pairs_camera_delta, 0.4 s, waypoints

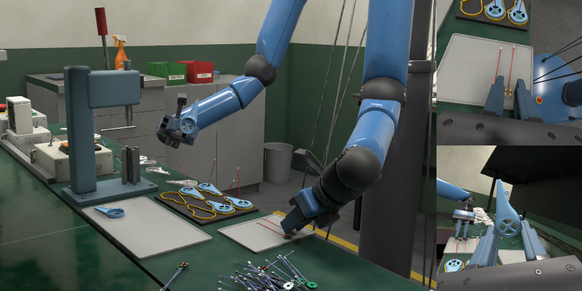R -80 -40 1219, 26 0 -97, -89 -38 -24, 39. L 153 161 1038, -40 55 74, 83 -13 54, 20. Base. Camera 426, 1 -97 -24

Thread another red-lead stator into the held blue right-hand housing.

R: grip=-10 | L: position x=+0 y=+0 z=+0 grip=-3 | base forward=+0 left=+0 turn_left=+0.0
